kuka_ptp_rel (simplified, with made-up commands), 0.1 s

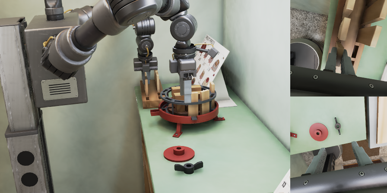R joints 139 49 -127 122 -76 27 -19, 430 -358 272, 0 0 -100, -8 -100 0, 60. L joints 114 34 -130 129 -72 -2 82, 418 328 110, 3 25 -97, 99 -12 0, 11. Torso joints 711. Base. Camera 141 -1444 676, 14 93 -34, 98 -17 -6

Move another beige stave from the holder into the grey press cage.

R: PTP_REL {A1 0.02, A2 0.03, A3 0.01, A4 0.06, A5 0.00, A6 -0.01, A7 0.04}
L: PTP_REL {A1 0.92, A2 0.15, A3 0.31, A4 0.36, A5 -0.33, A6 0.92, A7 0.04}
L: GRIP(0.0)
